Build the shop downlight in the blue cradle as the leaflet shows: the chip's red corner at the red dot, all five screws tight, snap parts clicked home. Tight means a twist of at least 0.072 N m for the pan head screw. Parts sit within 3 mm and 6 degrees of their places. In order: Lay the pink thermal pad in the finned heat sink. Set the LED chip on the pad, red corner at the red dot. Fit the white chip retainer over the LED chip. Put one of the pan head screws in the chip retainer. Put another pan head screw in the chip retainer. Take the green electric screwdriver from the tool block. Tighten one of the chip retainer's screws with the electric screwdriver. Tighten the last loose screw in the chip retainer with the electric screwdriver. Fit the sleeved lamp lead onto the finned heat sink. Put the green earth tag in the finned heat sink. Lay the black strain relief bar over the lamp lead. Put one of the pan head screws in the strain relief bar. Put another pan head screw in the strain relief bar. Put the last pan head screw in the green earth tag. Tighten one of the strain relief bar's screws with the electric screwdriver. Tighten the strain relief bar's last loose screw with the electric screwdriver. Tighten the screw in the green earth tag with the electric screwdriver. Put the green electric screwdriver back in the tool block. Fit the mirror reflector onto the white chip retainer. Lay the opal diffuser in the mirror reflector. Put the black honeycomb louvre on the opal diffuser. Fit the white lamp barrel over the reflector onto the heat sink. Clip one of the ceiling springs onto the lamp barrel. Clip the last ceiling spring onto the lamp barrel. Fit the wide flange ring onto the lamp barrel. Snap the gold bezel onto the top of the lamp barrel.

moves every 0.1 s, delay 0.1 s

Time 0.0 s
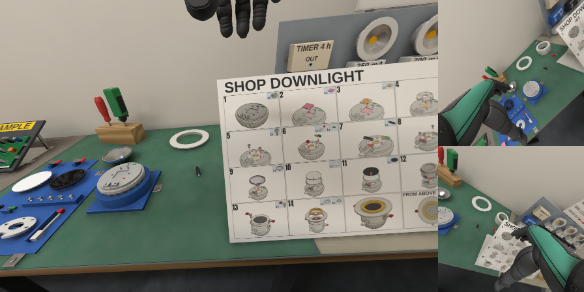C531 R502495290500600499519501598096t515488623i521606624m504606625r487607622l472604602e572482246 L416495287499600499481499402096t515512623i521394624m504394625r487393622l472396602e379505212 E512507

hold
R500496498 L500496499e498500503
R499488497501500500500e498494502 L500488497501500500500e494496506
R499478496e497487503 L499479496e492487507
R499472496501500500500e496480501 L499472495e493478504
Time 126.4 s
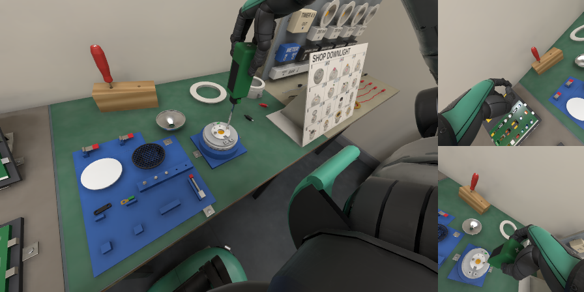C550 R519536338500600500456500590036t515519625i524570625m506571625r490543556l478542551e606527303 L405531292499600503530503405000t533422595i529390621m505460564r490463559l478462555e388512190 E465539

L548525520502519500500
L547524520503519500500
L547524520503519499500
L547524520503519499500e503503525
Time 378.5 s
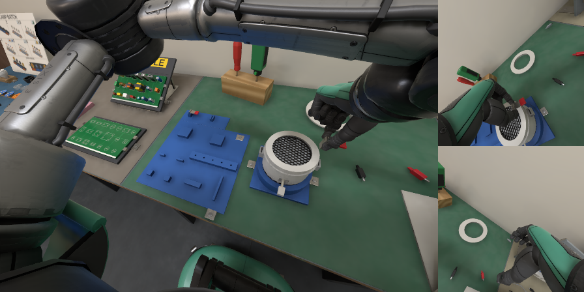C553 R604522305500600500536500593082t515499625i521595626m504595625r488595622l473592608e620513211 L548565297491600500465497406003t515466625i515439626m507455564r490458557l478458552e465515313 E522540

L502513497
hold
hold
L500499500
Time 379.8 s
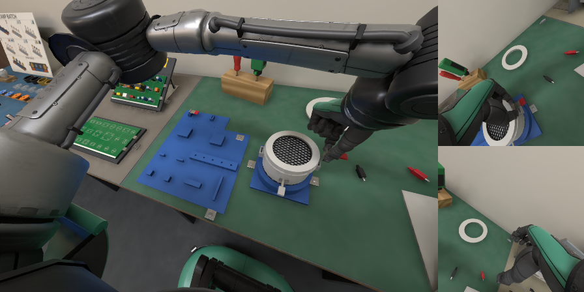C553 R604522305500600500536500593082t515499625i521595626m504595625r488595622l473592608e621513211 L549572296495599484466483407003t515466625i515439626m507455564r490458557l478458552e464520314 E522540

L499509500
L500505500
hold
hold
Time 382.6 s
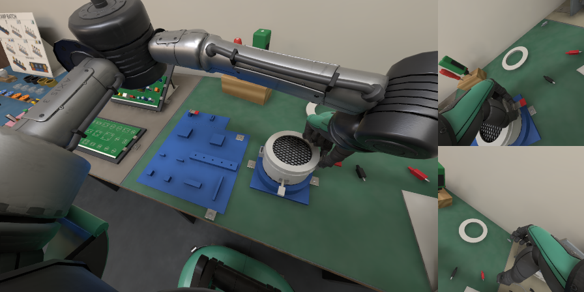C553 R604522305500600500536500593082t515499625i521595626m504595625r488595622l473592608e620513211 L549576295499600494466494406004t515466625i516440626m507455564r490458557l478458552e464522315 E522540

hold
hold
hold
L500502499502500499500
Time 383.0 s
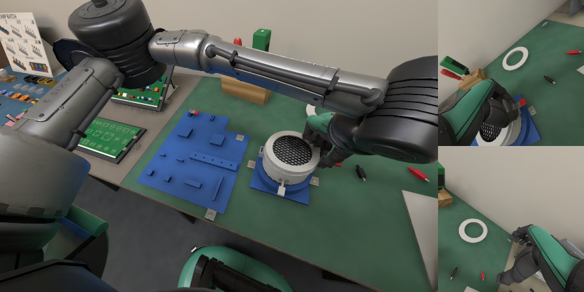C553 R604522305500600500536500593082t515499625i521595626m504595625r488595622l473592608e620513211 L548576295500600494466494406003t515466625i516440626m507455564r490458557l478458552e464521315 E522540

L499505499504500499500
L499506498504500499500
L499505498503500499500
hold
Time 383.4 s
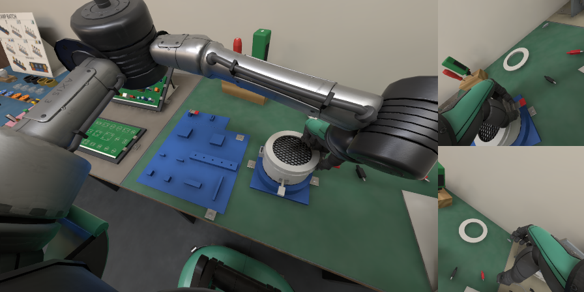C553 R604522305500600500536500593082t515499625i521595626m504595625r488595622l473592608e620513211 L548578295501600499466500406003t515466625i516440626m507455564r490458557l478458552e465522315 E522540

hold
hold
Lt501496499i500504499
Lt499500500i500501500
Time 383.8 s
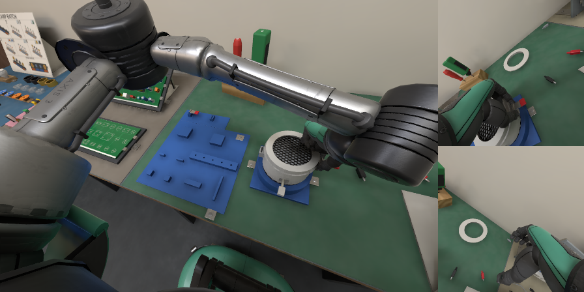C553 R604522305500600500536500593082t515499625i521595626m504595625r488595622l473592608e620513211 L548578295501600500466500406004t515466624i516440626m507455564r490458557l478458552e465522315 E522540

Lt500501500i500499500
Lt500502500i500498500
Lt500502500i500498500
Lt500503500i500497500
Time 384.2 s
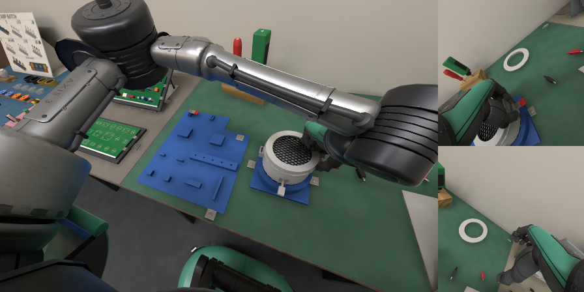C553 R604522305500600500536500593082t515499625i521595626m504595625r488595622l473592608e620513211 L548578295501600500466500406006t515468625i516438626m507455564r490458557l478458552e465522315 E522540

Lt500506500i499493500m500500502r500500502l500501502
Li499492500m500499504r500501504l501502505
Li499495500m500502508r500501503
Li499500500m499501508r500503504l500500503
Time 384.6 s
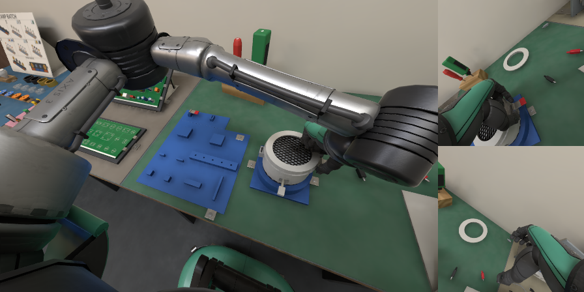C553 R604522305500600500536500593082t515499625i521595626m504595625r488595622l473592608e620513211 L548579295501600499466500406016t515474625i515430626m507455568r490459560l479460556e465522315 E522540

Li500502500m500502504r500502504l500500502
Lm500500502
Lm500500502l500500502
Lr500499502
Ll500500501
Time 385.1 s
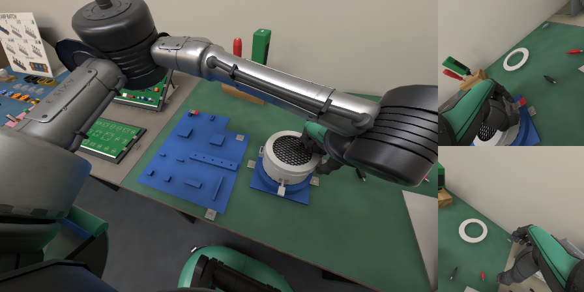C553 R604522305500600500536500593082t515498625i521595626m504595625r488595622l473592608e620513211 L548579295501600499466500406015t515474625i515432626m506457574r490460565l478460559e465522315 E522540

hold
hold
L498486502e497491499
L494474505l501501500e490485500
L481470515e473486503
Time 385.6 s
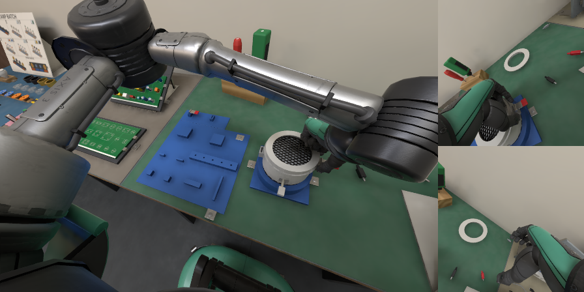C553 R604522305500600500536501593082t515499625i521595626m504595625r488595622l473592608e620513211 L548575295501600500466500406015t515474625i515432626m506457574r490460566l478460559e465521314 E522540

L468477526500501501500e457492505
L457486535501501502500e446496504
L453494538e441501501
L452500539500501502500
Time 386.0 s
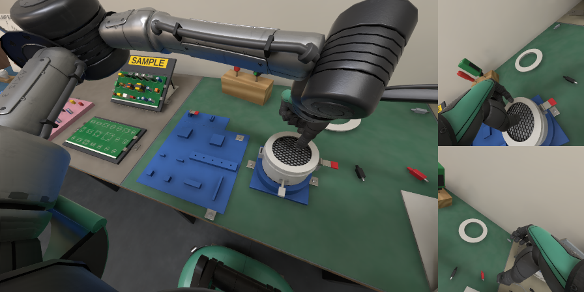C553 R604522305500600500536500593082t515499625i521595626m504595625r488595622l473592608e620513211 L535568306500600500465500406015t515475625i515432626m506457574r490460566l479461559e450517316 E522540

L454502539500501502500
L454504538
L454505538501500502500e447507484
L453507538501500502500
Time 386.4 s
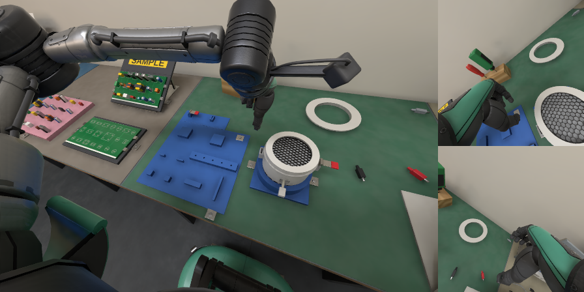C553 R604522305500600500536500593082t515499625i521595626m504595625r488595622l473592608e620513211 L514569324498600500465500406015t515475625i515432626m506457574r490460566l479461559e420522312 E522540

L454509537501501502500
L455512537501501502500
L455513537
L455515537501500502500
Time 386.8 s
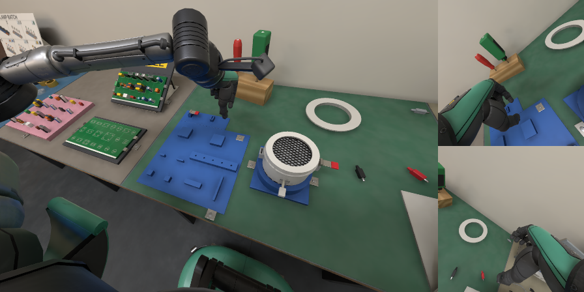C553 R604522305500600500536500593082t515499625i521595626m504595625r488595622l473592608e621514211 L495574339495600501463500407015t515475625i515432626m506457574r490460566l479461559e403527303 E522540

L455517537
L456519537501501502500
L456519536
L457520535
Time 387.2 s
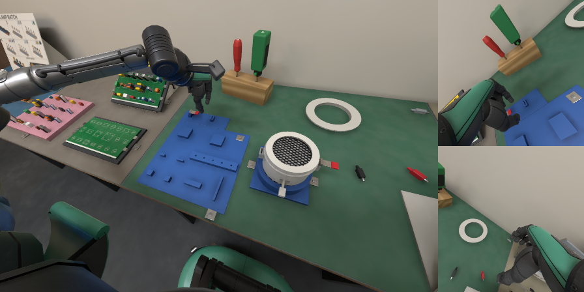C553 R604522305500600500536500593082t515499625i521595626m504595625r488595622l473592608e621513211 L477581354493600502462499407015t515475625i515432626m506457574r490460566l479461559e393531294 E522540

L460520532501500501500
L472522523
L485522512501500501500
L495515504
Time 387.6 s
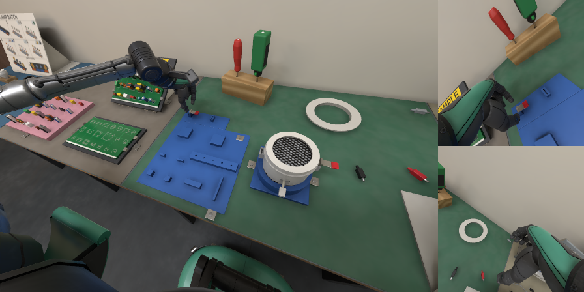C553 R604522305500600500536500593082t515499625i521595626m504595625r488595622l473592608e621513211 L466589364492600502462499407015t515475625i515432626m506457574r490460566l479461559e390532291 E522540

L498506501
hold
hold
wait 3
L501502499500499500500e500496501
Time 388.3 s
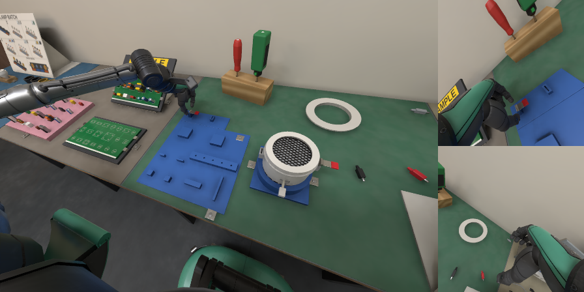C553 R604522305500600500536500593082t515499625i521595626m504595625r488595622l473592608e621513211 L464592364492600503462499407015t515475625i515432626m506457574r490460566l479461559e390533291 E522540

L501504499500498500500
L501505500500498500500
L501506500
L500506500
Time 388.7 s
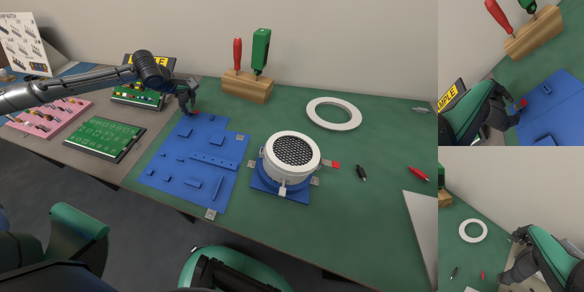C553 R604522305500600500536500593082t515499625i521595626m504595625r488595622l473592608e620513211 L465593364491600503464499407015t515475625i515432626m506457574r490460566l479461559e391532291 E522540

L500504500
hold
hold
hold
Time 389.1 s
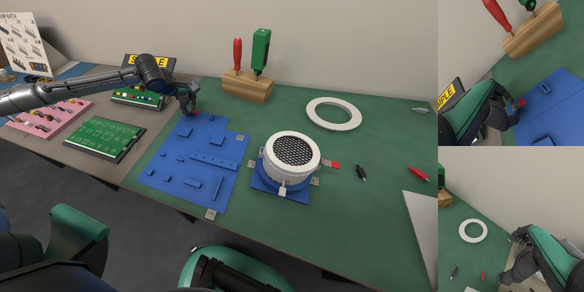C553 R604522305500600500536500593082t515499625i521595626m504595625r488595622l473592608e620513211 L465595364492600502464499407015t515475625i515432626m506457574r490460566l479461559e391532291 E522540

Lt500494500i500506500
hold
Lt500494500i500506500
Lt500494500i500506500
Lt500495500i501506500
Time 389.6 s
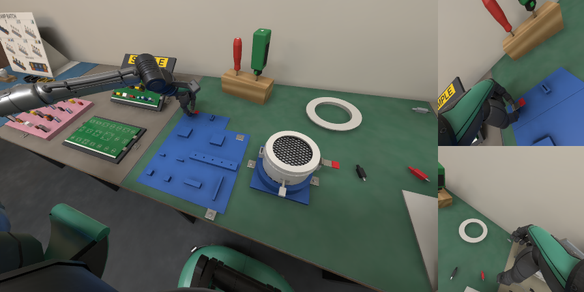C553 R604522305500600500536500593082t515499625i521595626m504595625r488595622l473592608e620513211 L465595364492600502464499407006t515469625i515438626m506457574r490460566l479461559e391532291 E522540

Lt500499500
Lt500495498i501506498m500500499
Lt501490497i501509497m500500497r500500497l500500498
Lt501490497i501508497l501500497
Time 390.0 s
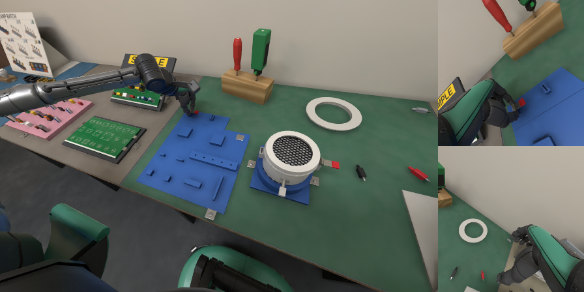C553 R604522305500600500536500593082t515499625i521595626m504595625r488595622l473592608e620513211 L465594364492600503464499407004t515468625i516441626m506457573r490460565l479461559e391532291 E522540

L500500499t501489497i501509497m500500497r500500497
Lt501490497m500500497r500500497l501499497
Lm500500497
Lm500500497r500500497l500500498
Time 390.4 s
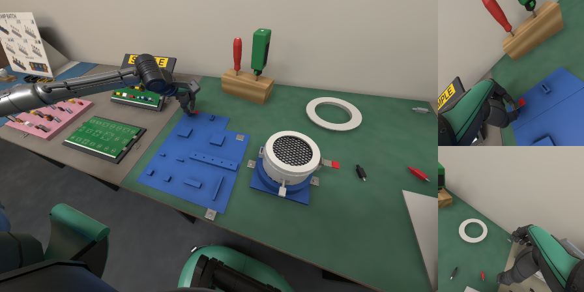C553 R604522305500600500536500593082t515499625i521595626m504595625r488595622l473592608e620513211 L465595364492600503464499407003t515467625i516441626m506456570r490460562l479460555e391532291 E522540

L500499500m500500497r500499497l500500498
L500495500
L500491500m500500497r500499498l500499498
L500485500
L500481499500501500500
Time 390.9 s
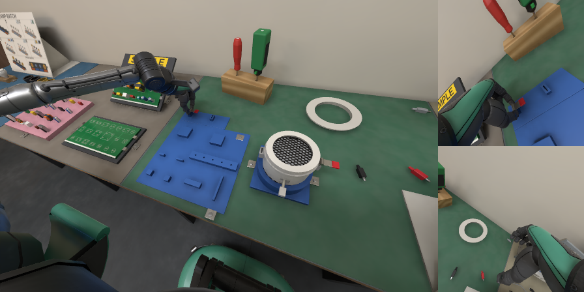C553 R604522305500600500536500593082t515499625i521595626m504595625r488595622l473592608e620513211 L465592364491600503464499407003t515467624i516441626m507456566r490459558l479460552e391532291 E522540

L503476497500505500500m500499498r499499499l500499499
L505474494500509500500
L509478490500514500500
L511485487499518500500
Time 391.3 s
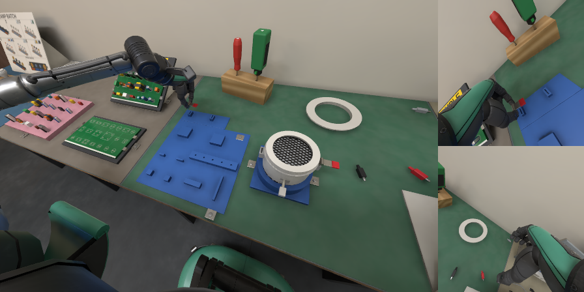C553 R604522305500600500536500593082t515499625i521595626m504595625r488595622l473592608e620513211 L466584363492600503458499409004t515467624i516441626m507455564r490458557l478459551e390531290 E522540

L512489487499520500500
L512490487500521500500
L512490487500521500500
L512490486500520500500
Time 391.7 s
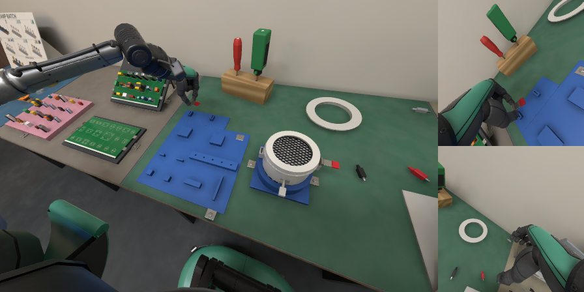C553 R604522305500600500536500593082t515499625i521595626m504595625r488595622l473592608e620513211 L470579358492600505436499423004t515467624i516441626m507455564r490458557l478459551e389530289 E522540

L511490487500520500500
L511490487499520499500
L512490487499521499500
L512490486499521500500
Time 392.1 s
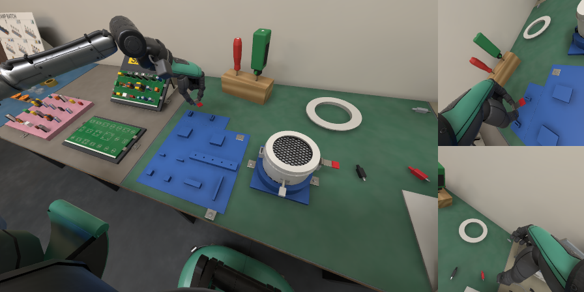C553 R604522305500600500536500593082t515499625i521595626m504595625r488595622l473592608e620513211 L476575352495600507415499447004t515467624i516441626m507455564r490458557l478459551e389530289 E522540

L512490486500520500500
L512490486500520500500
L512490487500520500500e506494507
L512490487499520500500
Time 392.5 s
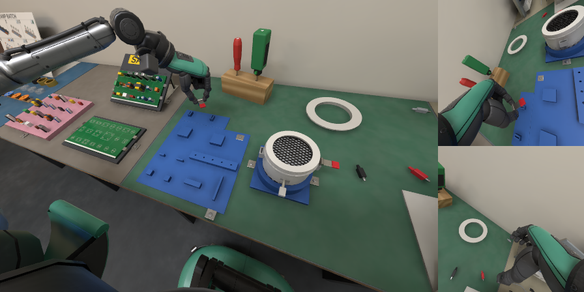C553 R604522305500600500536500593082t515499625i521595626m504595625r488595622l473592608e620513211 L480571347496600508404499470004t515467624i516441626m507455564r490458557l478459551e390529290 E522540

L512490487500520500500
L511491486499521500500
L512492487500521500500
L512492487500520500500
